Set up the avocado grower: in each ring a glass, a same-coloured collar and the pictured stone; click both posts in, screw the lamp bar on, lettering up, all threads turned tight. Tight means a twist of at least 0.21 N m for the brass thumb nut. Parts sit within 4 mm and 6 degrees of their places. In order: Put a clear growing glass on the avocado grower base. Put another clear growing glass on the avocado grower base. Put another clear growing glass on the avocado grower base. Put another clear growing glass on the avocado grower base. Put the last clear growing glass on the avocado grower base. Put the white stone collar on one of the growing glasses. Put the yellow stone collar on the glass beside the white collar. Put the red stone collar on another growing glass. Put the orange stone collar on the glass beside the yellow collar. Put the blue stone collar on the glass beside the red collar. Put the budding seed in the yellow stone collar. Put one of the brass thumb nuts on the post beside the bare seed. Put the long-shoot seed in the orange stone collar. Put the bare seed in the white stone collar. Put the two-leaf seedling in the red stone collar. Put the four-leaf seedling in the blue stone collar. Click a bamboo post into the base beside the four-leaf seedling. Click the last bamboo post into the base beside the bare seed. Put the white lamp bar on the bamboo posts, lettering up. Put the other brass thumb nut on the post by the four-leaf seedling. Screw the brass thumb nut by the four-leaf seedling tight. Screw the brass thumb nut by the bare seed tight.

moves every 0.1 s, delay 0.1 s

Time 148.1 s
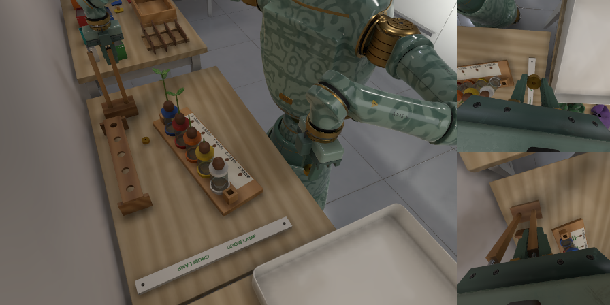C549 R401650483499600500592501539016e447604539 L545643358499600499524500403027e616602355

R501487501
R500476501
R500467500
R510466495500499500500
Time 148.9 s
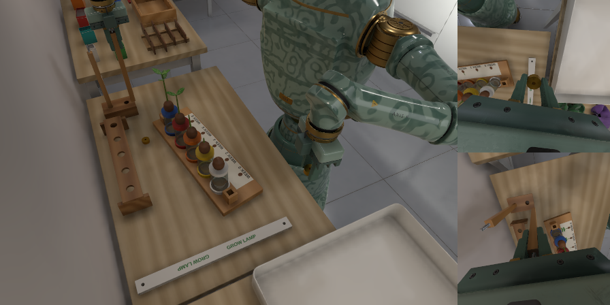C549 R417633474498600500589502546016e447596539 L545643358500600500524500403027e616602355

R550495474500493499500e500489493
R549495475500493499500
R547495476500493499500
R538500481500494499500
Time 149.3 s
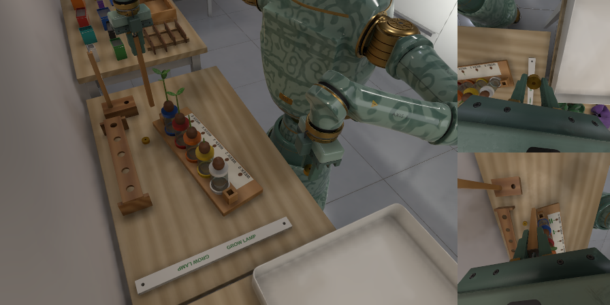C549 R435631465498600500584502554016e447592535 L545643358500600500524500403027e616602355

R524508488
R512510494
R504506498
R501501500
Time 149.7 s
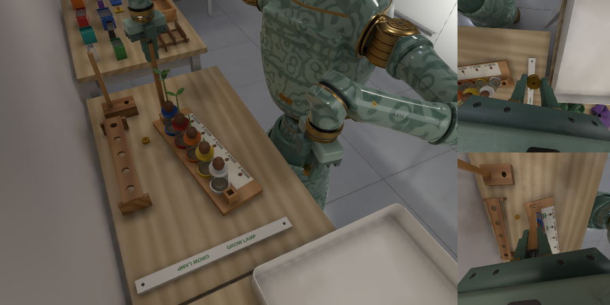C549 R441634462499600500583501556016e447593533 L545643358499600500524500403027e616602355

hold
hold
R500500501
R500502501
R500503500
